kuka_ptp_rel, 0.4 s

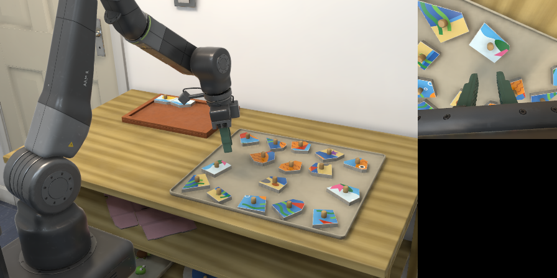R joints 12 32 95 -8 48 -125, 504 -181 86, 7 -11 -99, 88 47 1, 28. Torso joints 408. Base. Camera -525 -791 683, 76 49 -44, 52 -85 -5

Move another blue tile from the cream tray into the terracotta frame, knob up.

PTP_REL {A1 11.92, A2 -1.24, A3 1.19, A4 3.83, A5 2.09, A6 -4.87}
